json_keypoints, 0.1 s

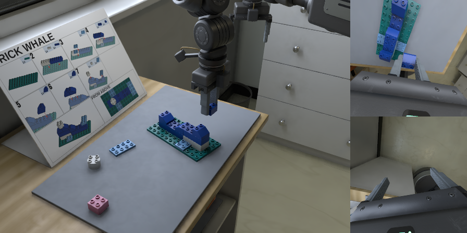R 619 -204 125, 0 0 -100, -59 -81 0, 110. L 387 159 97, 0 0 -100, 31 -95 0, 31. Base. Camera -245 713 637, 68 -47 -56, -57 -82 0
{"right": {"points": [619.7, -204.0, 244.8, 657.4, -151.3, 124.7, 581.2, -256.6, 124.9]}, "left": {"points": [386.3, 159.2, 217.0, 394.5, 134.9, 97.1, 378.7, 183.2, 96.9]}, "base": [0.0, 0.0, 0.000]}

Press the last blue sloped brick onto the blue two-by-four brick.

{"right": {"points": [619.6, -204.0, 244.9, 657.4, -151.3, 124.9, 581.1, -256.6, 125.0]}, "left": {"points": [385.3, 206.6, 212.8, 387.6, 196.2, 92.9, 383.7, 216.4, 92.8]}}
